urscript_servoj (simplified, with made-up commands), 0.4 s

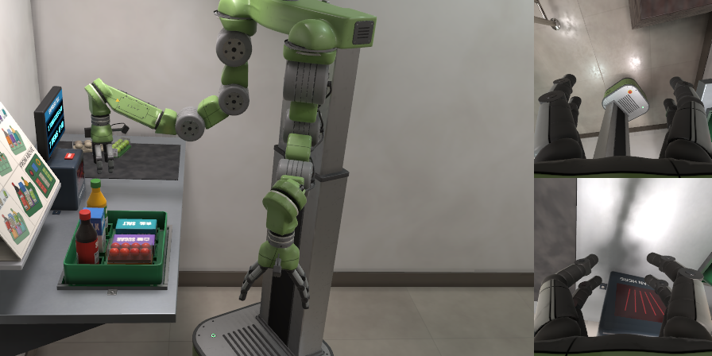R joints 29 -3 44 72 118 151 9, 453 -396 107, 0 1 -100, 17 99 1, 67, tips 18 -42 146, 18 41 147, -18 42 147, -18 -42 146. L joints 50 -23 69 67 120 147 -148, 322 487 126, 0 0 -100, 79 -62 0, 126, tips 18 74 147, 18 -74 147, -18 -74 147, -18 74 147. Torso joints 758. Base. Camera 977 1384 968, -50 -75 -44, -85 52 8
right: servoj([0.4982, -0.0505, 0.7728, 1.2581, 2.0623, 2.6348, 0.1541])
right: rq_move(119)
right: set_thumb([0.018, -0.042, 0.146])
right: set_index([0.018, 0.041, 0.147])
right: set_middle([-0.018, 0.042, 0.147])
right: set_ring([-0.018, -0.042, 0.146])
left: servoj([0.8758, -0.3977, 1.1988, 1.1635, 2.0981, 2.5737, -2.5826])
left: rq_move(0)
left: set_thumb([0.018, 0.074, 0.147])
left: set_index([0.018, -0.074, 0.147])
left: set_middle([-0.018, -0.074, 0.147])
left: set_ring([-0.018, 0.074, 0.147])
set_torso([0.758])
set_base([0.000, 0.000, 0.0000])

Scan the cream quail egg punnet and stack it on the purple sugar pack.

right: servoj([0.6932, 0.1645, 0.6231, 1.1229, 2.1848, 2.4660, 0.0886])
right: rq_move(118)
right: set_index([0.018, 0.042, 0.147])
left: servoj([0.8752, -0.3985, 1.1991, 1.1641, 2.0973, 2.5735, -2.5821])
set_base([0.000, 0.000, -0.0001])
